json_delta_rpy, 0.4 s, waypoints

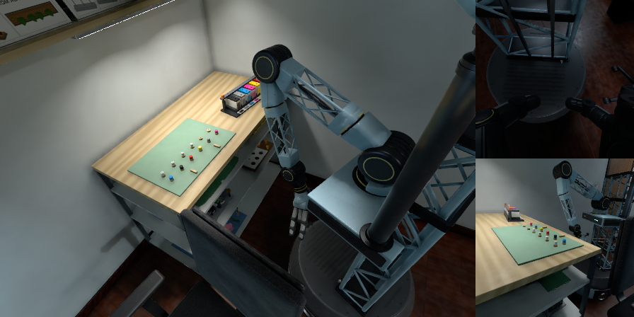R 195 97 547, -57 0 -82, 0 100 0, 42, tips 0 -37 161, 30 121 160, 0 28 160, -30 125 157. Base. Camera -126 684 1606, 60 -38 -70, -61 -79 -9

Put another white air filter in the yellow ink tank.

{"arm": {"position": {"x": -56.4, "y": 18.8, "z": -72.8}, "rotation": {"roll": 0.4, "pitch": 2.6, "yaw": 0.1}, "thumb": {"thumb_x": 0.0, "thumb_y": -0.4, "thumb_z": -1.2}, "index": {"index_x": 0.0, "index_y": 4.0, "index_z": -3.8}, "middle": {"middle_x": 0.0, "middle_y": -0.8, "middle_z": -0.1}, "ring": {"ring_x": 0.0, "ring_y": 1.0, "ring_z": 0.0}}, "base": {"forward": -0.3, "left": 0.0, "turn_left": 0.0}}
